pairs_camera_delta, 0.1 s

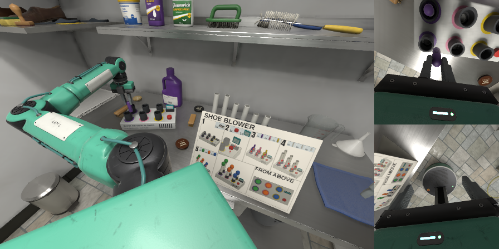R 422 184 245, 0 76 65, 42 59 -69, 110. L -343 -128 767, 1 76 65, 100 -2 1, 20. Base. Head 65 40. Camera 587, 0 -76 -65

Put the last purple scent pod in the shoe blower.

R: position x=+0 y=+0 z=+0 rotation rx=+0.1 ry=+0.0 rz=+0.0 | L: position x=-30 y=-3 z=+4 rotation rx=-0.2 ry=-0.7 rz=+0.0 grip=-20 | base forward=+0 left=+0 turn_left=+0.0
